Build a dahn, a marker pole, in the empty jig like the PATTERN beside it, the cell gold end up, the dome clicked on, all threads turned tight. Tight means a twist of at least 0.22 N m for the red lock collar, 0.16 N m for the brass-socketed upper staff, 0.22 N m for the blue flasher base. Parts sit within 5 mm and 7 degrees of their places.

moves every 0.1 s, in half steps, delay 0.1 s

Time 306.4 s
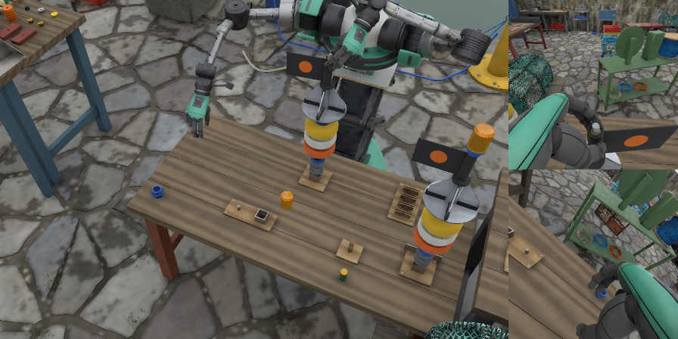C549 R442818577500600500465500406054t515512625i524581625m506582626r490540566l478539559e473760680 L552733565441580506512501599024t516472625i524434626m506431626r490457556l478458551e663723568

Lt499506500m500497500r500502506l500501504
Li499497500r500501504l501501504
L504498500r500500503l501501506
L521488498t500504500i500496500m500496500r500499504
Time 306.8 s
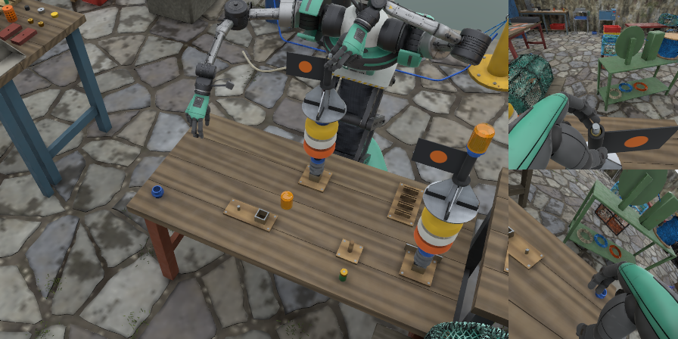C549 R442818577500600500465500406054t515512625i524581625m506582626r490540566l478539559e473759680 L552732565441580506512501599036t515479625i524428626m506427626r490460561l479460555e663723568

L541482493i500496500l500500503
L557494481499498498500l500500502
L560518468501498497500r500500502
L551552453500496496500e553538503
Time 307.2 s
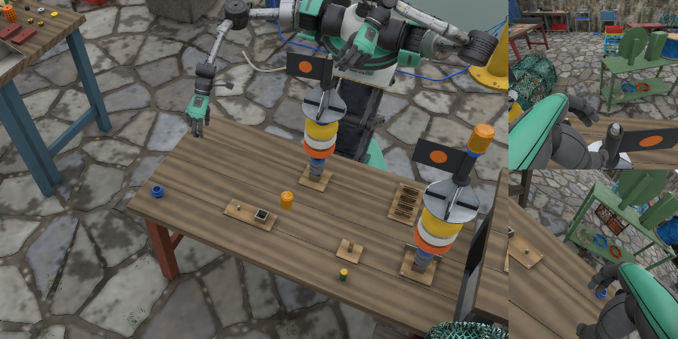C549 R442818577500600500465500406054t515512625i524581625m506582626r490540566l478539559e473759680 L563732561441581506511501599043t515482625i524424626m506423626r490459565l478461559e672727569

L538580441499494494500r500501501e550542502
L532594438501494493500
L532594438501494493500
L534594437499494494500
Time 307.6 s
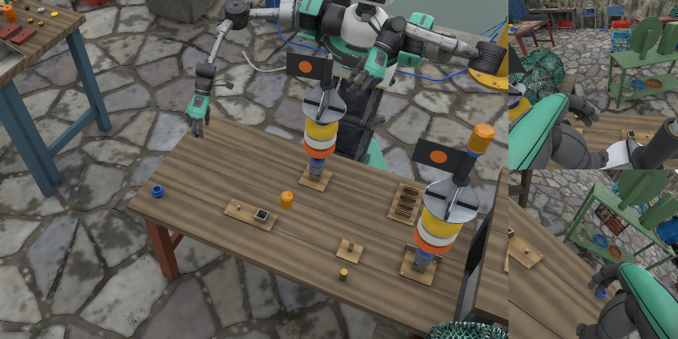C549 R442818577500600500465500406054t515512625i524581625m506582626r490540566l478539559e473759680 L571751547445583503507501600044t515482625i524424626m506423626r490460566l479461559e681737569

L534594437499494494500
L534594437499494494500
L532592438500494496500e525532510
L532592438502494495500
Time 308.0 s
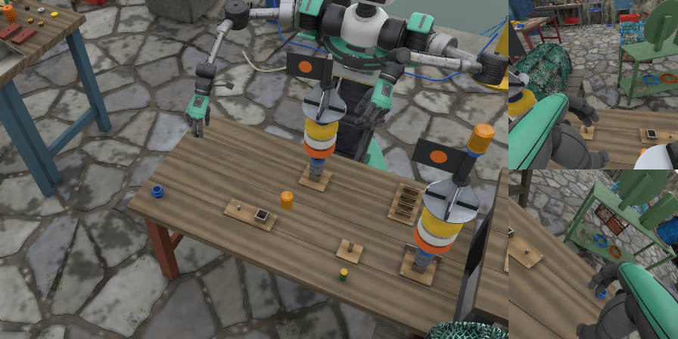C549 R442818577500600500465500406054t515512625i524581625m506582626r490540566l478539559e473759680 L578769535448585501503501600044t515482625i524424626m506423626r490460566l479461559e687745570

L534592437499494494500
L534594437499492494500
L532592438499492494500
L532594438501494493500
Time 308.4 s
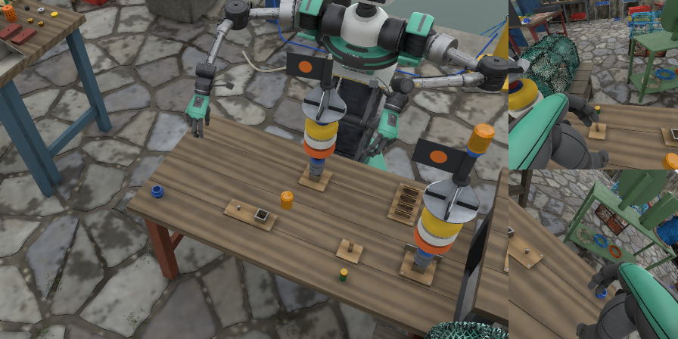C549 R442818577500600500465500406054t515512625i524581625m506582626r490540566l478539559e474759680 L586792519453588499498500600044t515482625i524424626m506423626r490460566l479461559e690753571

L532592438500494496500e496518495
L531586440500494496500
L527578447500494496500
L521560461500496496500
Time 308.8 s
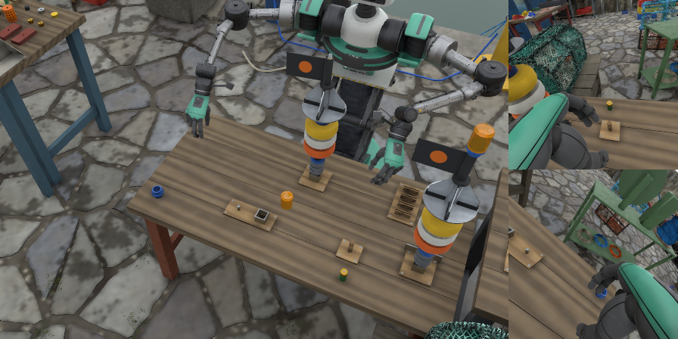C549 R442818577500600500465500406054t515512625i524581625m506582626r490540566l478539559e473760680 L592810508456590498494500600044t515482625i524424626m506423626r490460566l479461559e690756570

L515540472498496496500
L506518486
L503506496
hold
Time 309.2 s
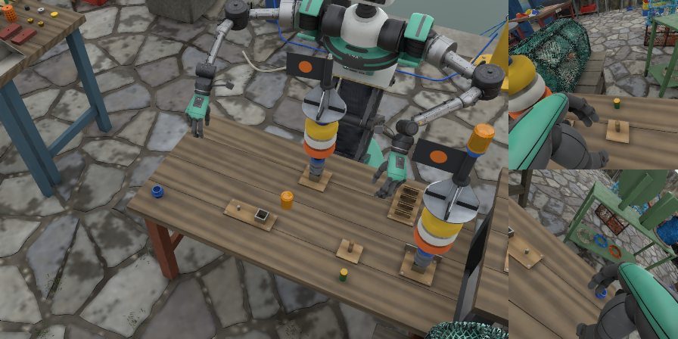C549 R442818577500600500465500406054t515512625i524581625m506582626r490540566l478539559e473760680 L595818503458591496492500600044t515482625i524424626m506423626r490460566l479461559e688759569

hold
hold
B505496500
B513489500
B521482500
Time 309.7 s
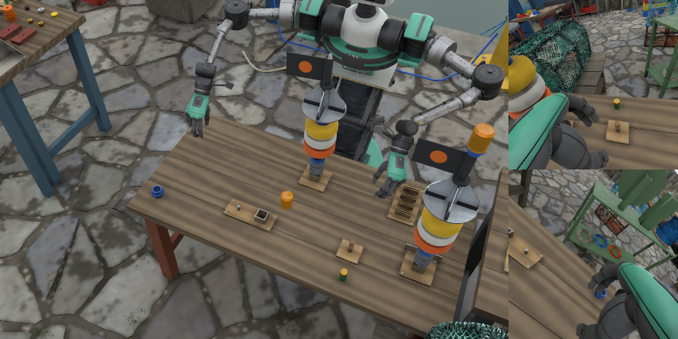C549 R440816576500600500465500406054t515512625i524581625m506582626r490540566l478539559e471760679 L593817502457590496492501600044t515482625i524424626m506423626r490460566l479461559e685759568

B528476500
B532472500
B533472500
B530474501
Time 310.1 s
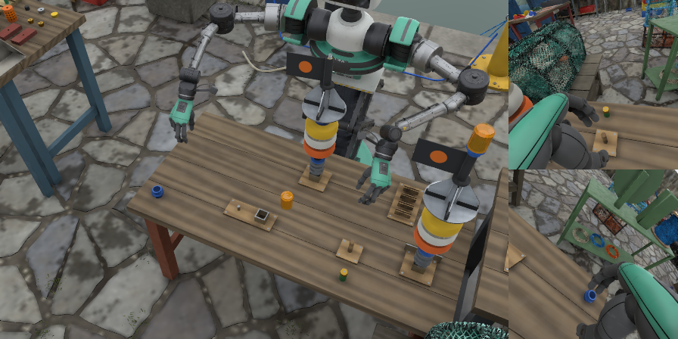C549 R423818569501600500465500406054t515512625i524581625m506582626r490540566l478539559e455760672 L576818495458591496492500600044t515482625i524424626m506423626r490460566l479461559e670759561

B525478501
B518484500
L504496503 B509492499
hold
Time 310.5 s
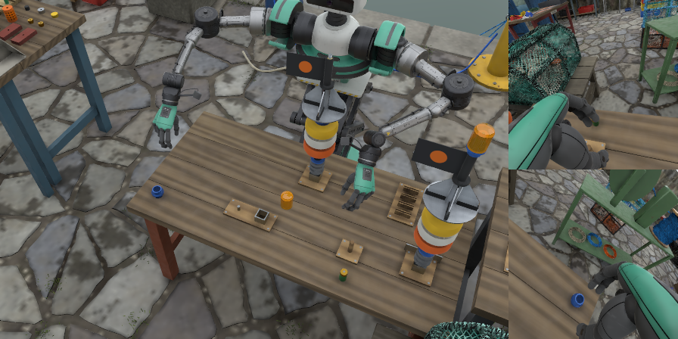C549 R412818564501600500465500406054t515512625i524581625m506582626r490540566l478539559e445760668 L565818490458591496492500600044t515482625i524424626m506423626r490460566l479461559e659759557

hold
hold
hold
hold
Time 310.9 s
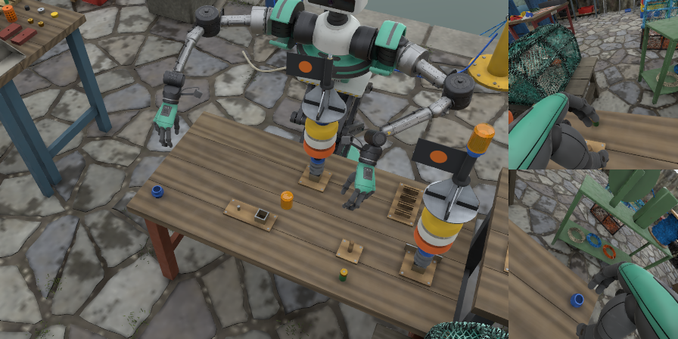C549 R414817565500600500465500406054t515512625i524581625m506582626r490540566l478539559e445760668 L567817491458591496492501600044t515482625i524424626m506423626r490460566l479461559e660759557

hold
hold
hold
hold
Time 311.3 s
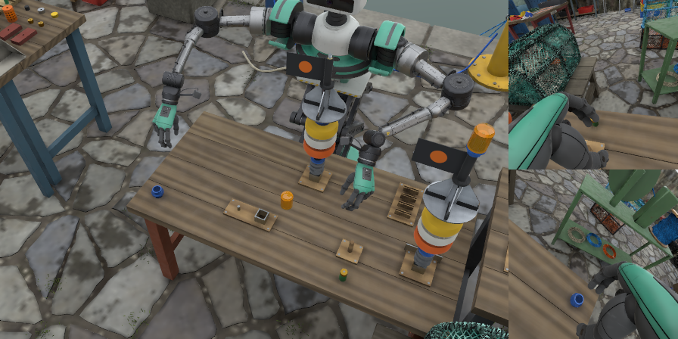C549 R413818565500600500465500406054t515512625i524581625m506582626r490540566l478539559e445760668 L566817491458591496492500600044t515482625i524424626m506423626r490460566l479461559e660759557

hold
R500506500e500512500 L500506500e502516499
R500522500e498538501 L500520500e504546498
R502540499502500499500e496564500 L500538500502500499500e505576497
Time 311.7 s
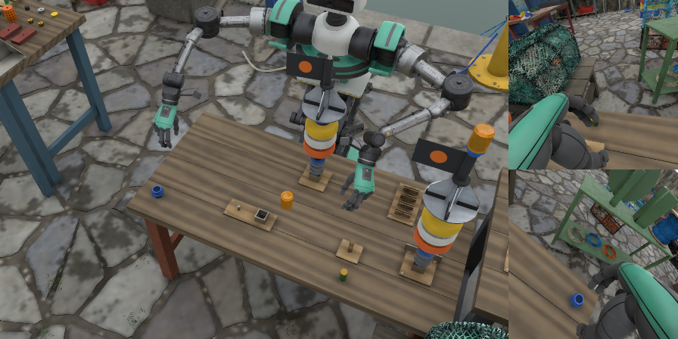C549 R413819565500600500465500406054t515512625i524581625m506582626r490540566l478539559e445760668 L566818491458591496492500600044t515482625i524424626m506423626r490460566l479461559e660760557

R499552498e494578501 L499552498e505590497
R499558498e495580503 L499558498e505592497
R498556501e495572503 L500554500500500500500e503586496
R501548502500500500500e494564501 L500548500e503576496
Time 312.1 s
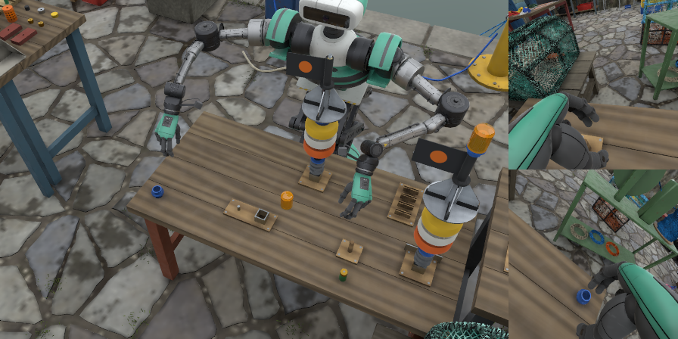C549 R413833565500600501465501406054t515512625i524581625m506582626r490540566l478539559e444780668 L566832491458591497492499600044t515482625i524424626m506423626r490460566l479461559e661783556

R501542502e494560501 L500542500e503570496
R500540500e495560503 L500540500e503568496
R500536500e494556501 L500536500e503564496
R501532502e495554503 L501534502e503564496
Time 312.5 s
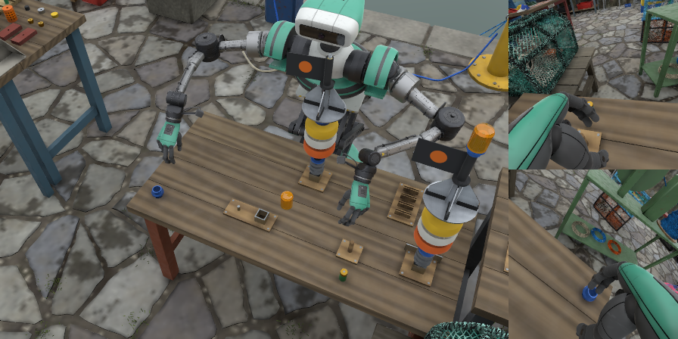C549 R413841565500600501465501406054t515512625i524581625m506582626r490540566l478539559e443790668 L566840490458591497492499600044t515482625i524424626m506423626r490460566l479461559e661794555

R499526503e495552503 L499526503e503566496
R501516502497500499500e495548503 L499516503498500501500e502562495
R500500500e497530504 L500500500e500540500
L500494500e501516502
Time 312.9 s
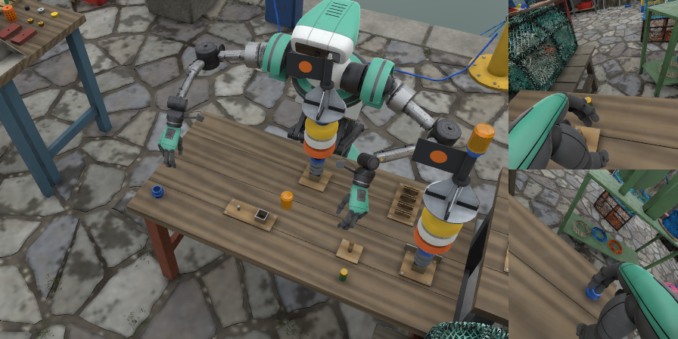C549 R413846565501600500465500406054t515512625i524581625m506582626r490540566l478539559e441802669 L566846491458591497492500600044t515482625i524424626m506423626r490460566l479461559e662810554

R501492502 L501492502498500501500e499500503
hold
hold
R484512486500502500500
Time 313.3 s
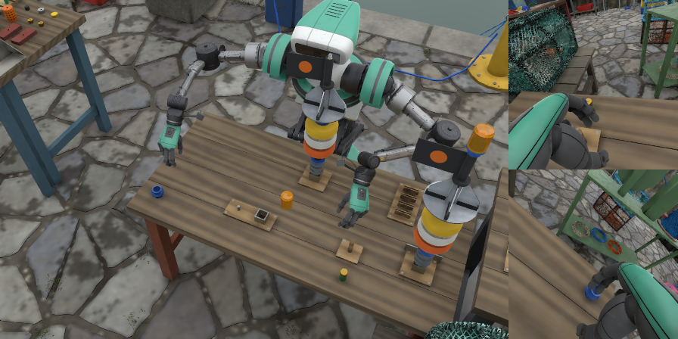C549 R413845565501600500465500406054t515512625i524581625m506582626r490540566l478539559e442802669 L566844491458591496492501600044t515482625i524424626m506423626r490460566l479461559e662810555

R468520471500504500500
R452528457501506502500
R441532447501508502500
R436536442501508502500
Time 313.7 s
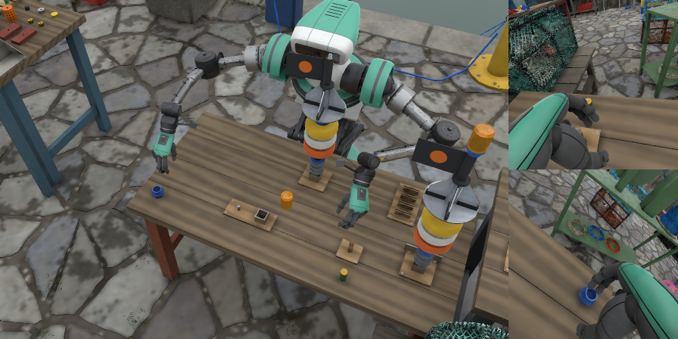C549 R405849558500600500462500408054t515512625i524581625m506582626r490540566l478539559e441807662 L566844491458591496492501600044t515482625i524424626m506423626r490460566l479461559e662810555

R441534447501508502500
R453526458
R466518472501504502500
R482508486
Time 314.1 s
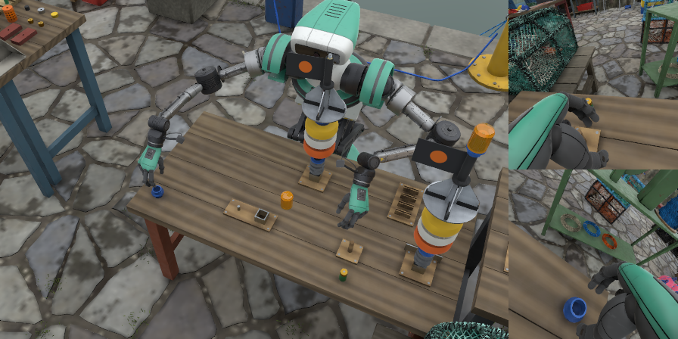C549 R393856547501600501457501410054t515512625i524581625m506582626r490540566l478539559e444813641 L566845491458591496492501600044t515482625i524424626m506423626r490460566l479461559e662810555

R494502496
hold
R500500500498500501500
hold
